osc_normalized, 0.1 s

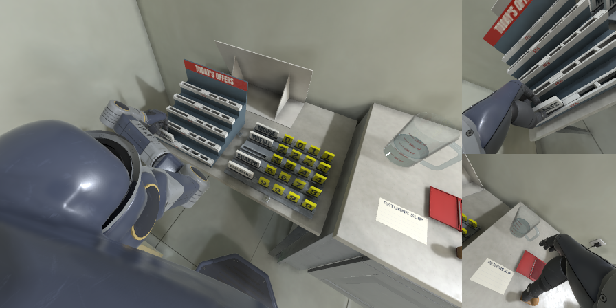R 516 -338 1119, 0 0 -100, 100 0 0, 96, tips 15 -12 123, 21 106 124, 4 106 125, -13 107 122, -28 104 102. L 390 551 859, 4 6 -100, -100 -8 -4, 0, tips 15 -37 124, 16 -57 125, 6 -45 63, -10 -42 56, -22 -42 51. Base. Head 32 56. Camera 94 38 1471, 48 30 -83, 53 -85 0

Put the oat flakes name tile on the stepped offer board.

[0.000, 0.000, 0.000, 0.000, 0.000, 0.000, -1.00, 0.000, 0.000, 0.000, 0.000, 0.000, 0.000, 0.000, 0.000, 0.000, 0.000, 0.000, 0.000, 0.000, 0.000, 0.000, 0.000, 0.008, -0.019, -0.018, 0.002, 0.000, 1.00, 0.000, 0.000, 0.000, 0.000, 0.000, 0.000, 0.000, 0.000, 0.000, 0.000, 0.000, 0.000, 0.000, 0.000, 0.000, 0.000, 0.000, 0.000, 0.000, 0.000]
